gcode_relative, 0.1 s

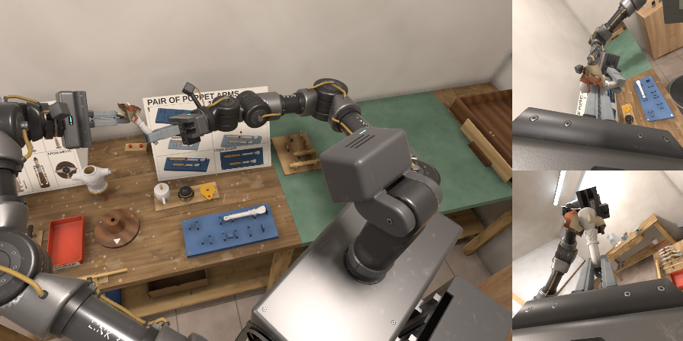R 571 37 448, 16 97 19, 82 -2 -57, 14. L 612 68 501, -28 -90 -35, -51 45 -74, 2. Base. Camera 49 292 1047, 38 -47 -80, -73 -68 5

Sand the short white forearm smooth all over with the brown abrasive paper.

T1 G91 G1 X1.5 Y-0.6 Z0.0 A0.0 B0.0 C0.0 S0.0
T2 G91 G1 X0.0 Y0.0 Z0.0 A0.0 B0.0 C0.0 S0.0
